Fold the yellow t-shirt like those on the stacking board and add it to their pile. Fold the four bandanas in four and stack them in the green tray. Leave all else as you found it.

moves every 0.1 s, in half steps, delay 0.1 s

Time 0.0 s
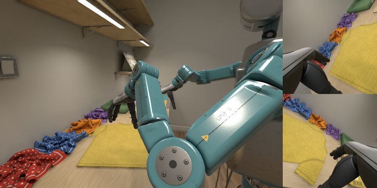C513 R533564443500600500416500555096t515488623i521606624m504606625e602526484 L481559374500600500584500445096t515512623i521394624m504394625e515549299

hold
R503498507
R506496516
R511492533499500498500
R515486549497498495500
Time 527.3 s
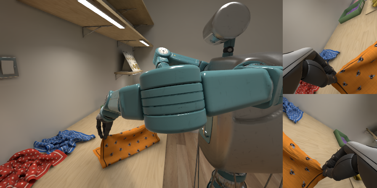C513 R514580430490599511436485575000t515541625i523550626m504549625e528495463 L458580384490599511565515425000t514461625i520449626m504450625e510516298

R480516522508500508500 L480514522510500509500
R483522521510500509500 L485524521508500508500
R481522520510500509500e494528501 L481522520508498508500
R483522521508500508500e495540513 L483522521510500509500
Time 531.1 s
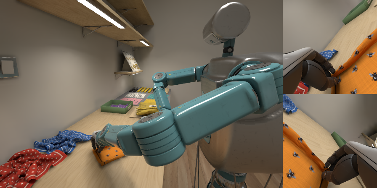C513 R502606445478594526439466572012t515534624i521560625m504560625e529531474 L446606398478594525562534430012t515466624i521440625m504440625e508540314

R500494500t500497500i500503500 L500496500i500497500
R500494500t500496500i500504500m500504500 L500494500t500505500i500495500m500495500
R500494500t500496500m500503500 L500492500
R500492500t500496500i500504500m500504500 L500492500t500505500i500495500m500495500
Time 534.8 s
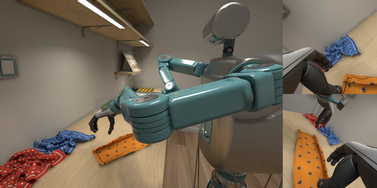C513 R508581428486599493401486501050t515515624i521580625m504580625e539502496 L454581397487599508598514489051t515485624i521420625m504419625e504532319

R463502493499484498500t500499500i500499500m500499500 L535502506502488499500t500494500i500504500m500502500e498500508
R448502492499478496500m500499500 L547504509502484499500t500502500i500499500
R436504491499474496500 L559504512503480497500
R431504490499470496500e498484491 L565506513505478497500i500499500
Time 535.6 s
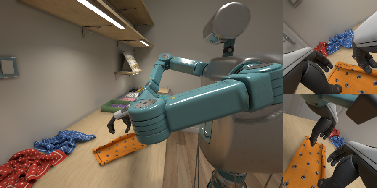C513 R486584425497599489406493466048t515515624i521578625m504578625e539500495 L475583402488599511598510517048t515484624i521422625m504421625e504536326

R453516491497464495500e476482453 L545516509503474497500
R457514490499470498500e480500464 L537518507505476495500
R463508493498478500500e491548502 L529514509505484497500
R481514495499480494500e497566514 L521514507500486502500
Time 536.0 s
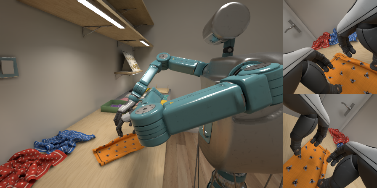C513 R476586423501599486417493445048t515515624i521578625m504578625e535500489 L483586403490599514594505534048t515484624i521422625m504421625e505542332

R488518499502480492500e499564512 L515514506500486502500
R486518499502474492500e498562501 L514518503502480499500
R486526497499470494500e494572492 L512526501503478497500
R492538498497472495500 L506538499503482497500
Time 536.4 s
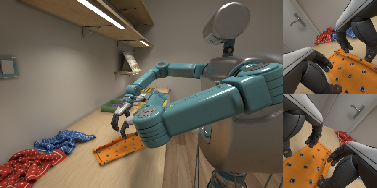C513 R473590422508599487427497432048t515515624i521578625m504578625e534513491 L487590404489598514589504546048t515484624i521422625m504421625e507545336

R498548500499480498500 L504548501502488499500
R500552500 L500552500
R498548500 L500548500500498500500
R500538500 L500538500
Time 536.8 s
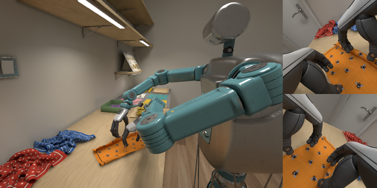C513 R472600422512598487435498424048t515515624i521578625m504578625e534526489 L487600404489598514585502552048t515484624i521422625m504421625e509551338

R500526500 L500526500e504504501
R500514500 L500514500
hold
hold
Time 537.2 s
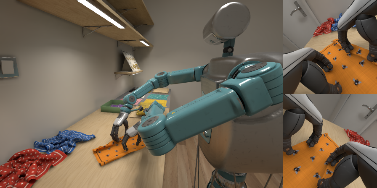C513 R472604422511599487435498424048t515515624i521578625m504578625e534530487 L487604404489598514585502552048t515484624i521422625m504421625e510553338

hold
R500512500 L500510500
R500522502 L502520500
R500518500 L502516500
hold
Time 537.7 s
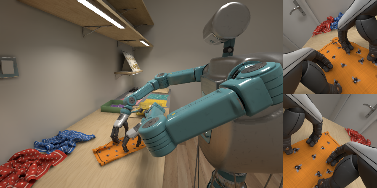C513 R472607422511599487435498424048t515515624i521578625m504578625e534532486 L488607404489598514585502552048t515484624i521422625m504421625e511554338

hold
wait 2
R500502500 L500502500
R500506500 L500506500
R502508499 L500508500
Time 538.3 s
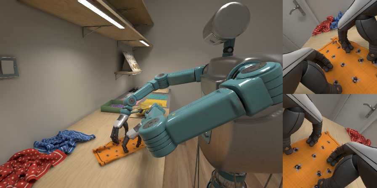C513 R472607422511599487435498424048t515515624i521578625m504578625e534533486 L487607404489598514585502552048t515484624i521422625m504421625e511554338

R502510499 L498508501
R502512500500498498500 L498510501
hold
Rt500503500i500498500m500499500 L500508500t501497500i500501500
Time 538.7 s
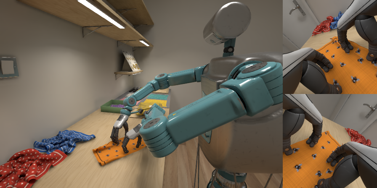C513 R472608422511599487435497424048t515515624i521578625m504577625e534533486 L487608404489598514585502552048t515485624i521422625m504422625e512554339

Rt500510499i500494499m500497500 Lt501490499i500506499m500502500
R502510500t501516498i500490499m500495500 Lt501484498i500510499m500505500
Rt501517497i500490498m500494499 Lt501483497i500511498m500506499
Rt501516496i500490498m500493499 Lt501484496i500511498m500508499
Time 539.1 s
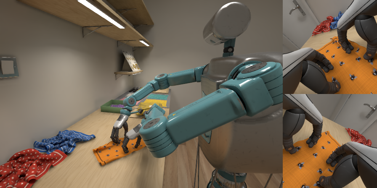C513 R472608422511599487435497424033t516525623i521571625m504575624e534533486 L487608404488598514585503552033t516474623i521429624m504424624e512554339

Rt500507499i500495499m500494500 Lt501492498i500506499
Rt499502500 L501506502t500498500
Rt499496501i500501501 L502508500t499504502i500499501m500502501
R503508503t499496501m500498501 Lt499505502i500498501
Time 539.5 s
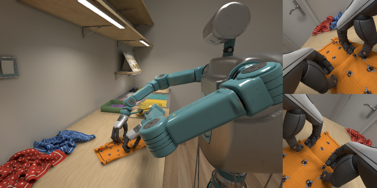C513 R472608422511599487435497424017t516534622i521564623m504569623e534534486 L487608404488598514585503552016t516464621i521437623m504430623e512555339

R503510503t499495502i500502502m500499502 L502508500t499506502i500497501m500501502
Rt500496502i500502501m500500502 Li500498501
Lt500504501i500498501
R501512502t500497501 Lt500504501
Rt499495501i500501500m500502501 Lt500505501i500498500m500499501
Rt499496501m500501501 Lt500503501i500499500m500498501
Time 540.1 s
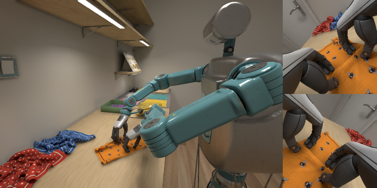C513 R472608422511599487435497424022t516530623i521567625m504567624e534534486 L487608404488598514585503552023t516470623i521433625m504432624e512554339

R503510503500500498500 Lt499505501m500501501
Rt499497501i500501500m500502501 Lt499502501i500502500m500502501
Rt500504499i500496499m500500501
Rt501512497i500492498m500498500 L502508500t500499500i500501500m500499501
Rt501516495i499489497m500496499 Lt501489498i500506499m500502500
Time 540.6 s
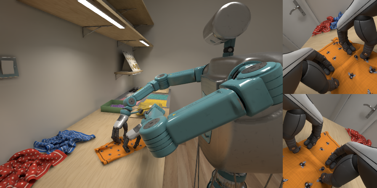C513 R472608422511599487435497424021t516531623i521566625m504567624e534534486 L487608404488598514585503552023t515471624i521434625m504433624e512554339

Lt502481494i499512497m500505499
R501510502t500506498i500496499m500497500 L502510500
Rt500507498i500495499m500496500 Lt501485495i500510497m500506499
R501510502t500508498 Lt500493498i500506498
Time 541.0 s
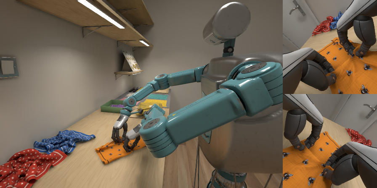C513 R472608422511598487435497424006t517541621i521559623m504565623e534534486 L487608404488598514585503552003t517457620i520442623m504437623e512555339

Ri500495499m500496500 L502508500t500495499i500505499m500502501
Rt500506498 L502510500t499499500i500504499
Rt499503499i500496499m500498501 Lt499502501i500502500
R502512500t499500500i500498500m500499501 Lt499504502i500501500m500500502
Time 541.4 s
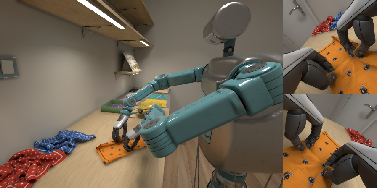C513 R472608422511598487435497424004t517542621i521559624m504562623e534534486 L487608404488598514585503552001t517456621i521441624m504439623e512555339

Rt499504499i500496499m500498501
R503512503i500495499
R503510503 Lt499503501
Rt499504499 L502512500t499504501i500499500
Rt499503499i500497499 Lt499505502i500499501m500498502
Rt499502500 Li500498501
Rt499500501i500499500
